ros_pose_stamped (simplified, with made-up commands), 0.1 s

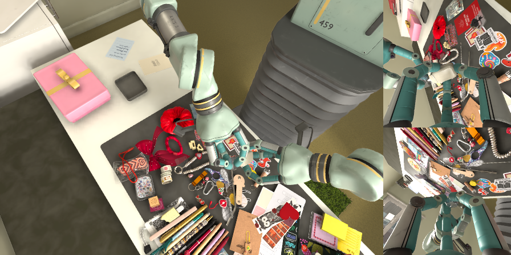R 530 -39 162, 16 66 -74, -98 -1 -22, 7, tips 0 -9 144, 12 5 145, -12 6 145. L 475 -11 127, 21 -75 -63, -82 22 -53, 31, tips 0 22 145, 21 -12 145, -21 -12 145. Camera 722 -20 664, -36 -27 -90, -66 75 4
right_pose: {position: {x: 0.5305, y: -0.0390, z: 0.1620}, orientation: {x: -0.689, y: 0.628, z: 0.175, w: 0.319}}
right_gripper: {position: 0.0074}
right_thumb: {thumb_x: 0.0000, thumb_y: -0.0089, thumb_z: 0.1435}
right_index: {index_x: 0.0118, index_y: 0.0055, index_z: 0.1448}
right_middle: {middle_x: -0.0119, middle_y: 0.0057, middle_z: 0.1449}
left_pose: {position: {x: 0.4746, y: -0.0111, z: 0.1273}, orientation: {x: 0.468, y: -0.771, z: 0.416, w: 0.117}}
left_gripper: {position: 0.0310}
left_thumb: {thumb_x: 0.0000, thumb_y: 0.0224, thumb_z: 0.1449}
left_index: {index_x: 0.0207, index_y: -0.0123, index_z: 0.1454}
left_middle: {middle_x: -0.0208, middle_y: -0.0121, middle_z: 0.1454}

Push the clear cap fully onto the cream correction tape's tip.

right_pose: {position: {x: 0.5224, y: -0.0361, z: 0.1570}, orientation: {x: -0.687, y: 0.629, z: 0.169, w: 0.323}}
right_gripper: {position: 0.0238}
right_thumb: {thumb_x: 0.0000, thumb_y: 0.0081, thumb_z: 0.1325}
right_index: {index_x: -0.0241, index_y: -0.0088, index_z: 0.1148}
right_middle: {middle_x: 0.0240, middle_y: -0.0084, middle_z: 0.1149}
left_pose: {position: {x: 0.4750, y: -0.0111, z: 0.1273}, orientation: {x: 0.468, y: -0.771, z: 0.416, w: 0.117}}
left_gripper: {position: 0.0162}
left_thumb: {thumb_x: 0.0000, thumb_y: 0.0004, thumb_z: 0.1339}
left_index: {index_x: -0.0184, index_y: 0.0055, index_z: 0.1164}
left_middle: {middle_x: 0.0182, middle_y: 0.0038, middle_z: 0.1164}
